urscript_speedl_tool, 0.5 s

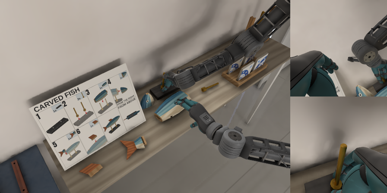R 101 878 849, -42 91 7, 17 0 99, 22, tips 14 28 124, 25 66 126, 7 64 123, -10 40 60. L 170 735 564, -43 71 56, 42 71 -57, 96, tips 15 12 123, 21 -106 124, 4 -106 125, -13 -107 122. Base. Camera 1716, 0 75 66, 100 0 0

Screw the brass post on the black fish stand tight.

speedl(in_tool([0.008, 0.003, 0.003, 0.89, -0.01, -1.95]), a=5) # right
rq_move(162) # right
set_thumb([0.000, -0.005, 0.000]) # right
set_index([-0.002, 0.004, -0.001]) # right
set_middle([0.000, 0.017, 0.005]) # right
set_ring([0.000, 0.000, 0.011]) # right
speedl(in_tool([0.000, 0.000, 0.000, 0.00, 0.00, 0.00]), a=5) # left
rq_move(0) # left
set_thumb([0.000, 0.000, 0.000]) # left
set_index([0.000, 0.000, 0.000]) # left
set_middle([0.000, 0.000, 0.000]) # left
set_ring([0.000, 0.000, 0.000]) # left
set_base([0.000, 0.000, 0.000])
